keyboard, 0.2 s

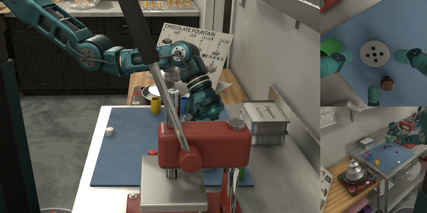R 123 494 814, 10 99 1, -54 5 84, 67, tips 0 -42 153, 37 21 152, -36 21 152. Base. Camera 1458, 0 43 90, 100 0 0

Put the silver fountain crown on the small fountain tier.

> d2 f15
